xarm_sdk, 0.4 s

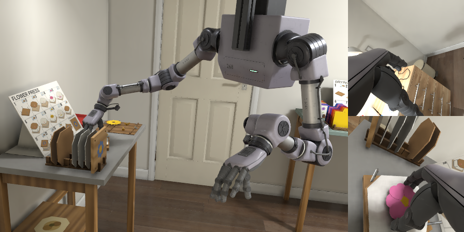R 438 -585 41, 0 0 -100, 91 42 0, 80, tips 15 1 124, 25 96 126, 5 97 125, -12 42 58, -28 40 53. L 419 325 179, 23 18 -96, -97 9 -22, 96, tips 15 12 123, 26 -105 124, 5 -106 125, -16 -106 122, -40 -102 103. Base. Camera 1008 841 606, -57 -77 -28, -81 58 6
right.set_servo_cartesian([438.4, -584.8, 40.8, 179.9, 0.2, 115.0])
right.set_gripper_position(712)
right.move_thumb(15.1, 1.2, 124.4)
right.move_index(25.0, 96.2, 125.7)
right.move_middle(5.0, 97.0, 125.1)
right.move_ring(-11.6, 41.9, 57.9)
right.move_little(-27.6, 39.6, 52.5)
left.set_servo_cartesian([419.1, 324.5, 179.4, -166.9, 11.1, -92.6])
left.set_gripper_position(850)
left.move_thumb(15.0, 12.0, 123.1)
left.move_index(25.9, -105.4, 124.4)
left.move_middle(5.0, -106.2, 125.3)
left.move_ring(-16.1, -106.3, 121.7)
left.move_little(-39.7, -102.0, 103.2)
base.move(0.0, 0.0, 0.0)

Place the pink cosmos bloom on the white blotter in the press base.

right.set_servo_cartesian([437.5, -585.4, 36.1, 179.9, 0.2, 114.9])
right.set_gripper_position(580)
right.move_thumb(15.1, 3.0, 124.4)
right.move_index(25.0, 94.2, 125.7)
right.move_middle(5.0, 95.7, 124.9)
right.move_ring(-11.5, 41.9, 57.8)
right.move_little(-27.4, 39.6, 52.5)
left.set_servo_cartesian([419.2, 324.4, 179.7, -166.9, 11.1, -92.6])
base.move(0.1, 0.2, 0.0)
